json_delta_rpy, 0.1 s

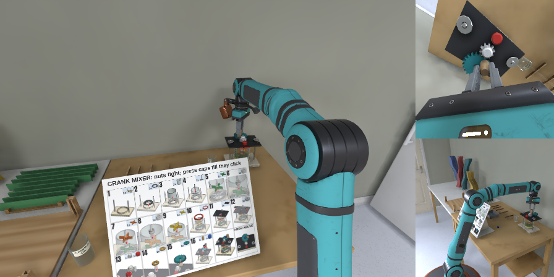R 815 149 975, 0 0 -100, -86 50 0, 20. Base. Camera -66 252 1393, 88 6 -47, 7 -100 -1

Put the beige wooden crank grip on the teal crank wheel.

{"arm": {"grip": 0.00}}
